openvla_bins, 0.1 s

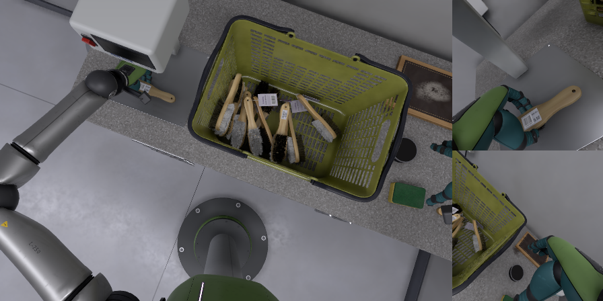R 439 50 622, -1 12 99, 20 -97 12, 96, tips 15 -12 123, 21 106 124, 4 106 125, -13 107 122, -28 104 102. L -263 -201 931, -6 23 97, -36 90 -24, 33, tips 15 -23 124, 23 -70 125, 6 -71 125, -10 -42 56, -22 -42 51. Camera 945, 1 -11 -99

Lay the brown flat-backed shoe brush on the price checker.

128 128 128 128 128 128 255 128 128 128 128 128 128 128 128 128 128 128 128 128 128 128 128 128 130 128 128 128 49 128 128 128 128 128 128 128 128 128 128 128 128 128 128 128
